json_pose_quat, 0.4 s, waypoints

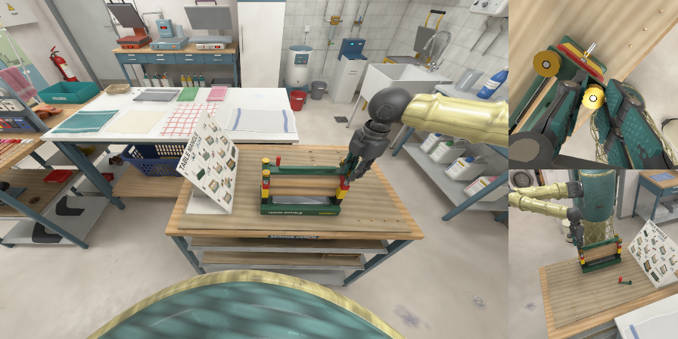R 607 -238 246, 1 0 -100, -86 -52 0, 23. Base. Camera 130 13 684, 69 12 -71, 17 -98 0
{"arm": {"position": [0.607, -0.238, 0.246], "rotation": [0.000, -0.871, 0.492, -0.003], "gripper": 0.023}, "base": [0.000, 0.000, 0.000]}

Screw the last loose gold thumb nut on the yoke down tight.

{"arm": {"position": [0.607, -0.237, 0.248], "rotation": [0.002, -0.599, 0.801, -0.001], "gripper": 0.015}}
